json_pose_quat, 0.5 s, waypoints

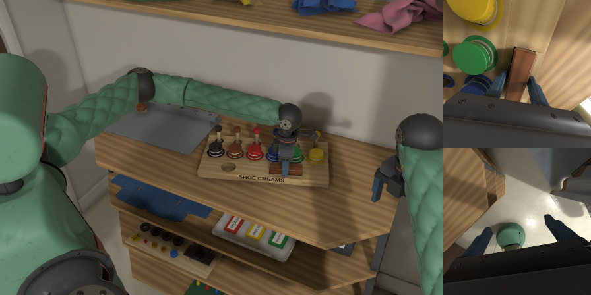R 752 -290 1079, 0 0 -100, 0 -100 0, 110. L 838 182 842, 0 0 -100, -69 -72 -1, 45. Camera 101 -636 1773, 41 68 -61, 84 -54 -5
{"right": {"position": [0.752, -0.290, 1.079], "rotation": [0.000, 1.000, 0.000, -0.001], "gripper": 0.110}, "left": {"position": [0.838, 0.182, 0.842], "rotation": [0.003, -0.927, 0.374, -0.001], "gripper": 0.045}}

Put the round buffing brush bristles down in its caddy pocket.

{"right": {"rotation": [0.000, 1.000, 0.001, -0.001]}, "left": {"position": [0.836, 0.187, 0.866], "rotation": [0.003, -0.927, 0.374, -0.002]}}
